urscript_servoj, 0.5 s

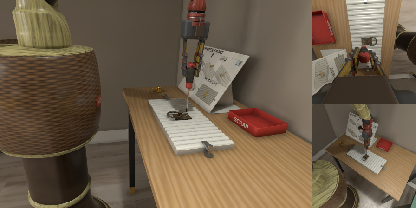R joints -8 27 9 114 0 30 83, 544 76 196, 0 -1 -100, -96 -27 0, 31. Torso joints 363. Base. Camera 430 -694 358, -2 93 -37, 100 3 4
servoj([-0.1481, 0.4799, 0.1488, 1.9810, -0.0078, 0.5296, 1.4544])
rq_move(195)
set_torso([0.363])
set_base([0.000, 0.000, 0.0000])

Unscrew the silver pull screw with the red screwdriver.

servoj([-0.1441, 0.4791, 0.1487, 1.9813, -0.0079, 0.5301, 1.4500])
rq_move(255)
set_base([0.000, 0.000, -0.0001])
